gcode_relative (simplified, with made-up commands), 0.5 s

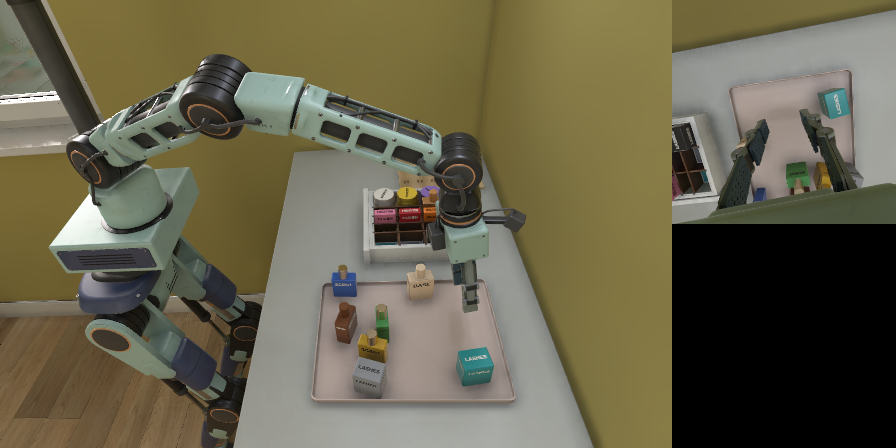R 697 -179 948, 12 2 -99, 11 -99 0, 53. Base. Camera 548 -723 1589, -10 75 -65, 99 4 -10

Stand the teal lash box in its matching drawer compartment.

G91 G1 X5.9 Y-93.4 Z-0.9 A0.2 B-2.3 C1.9 S53.5
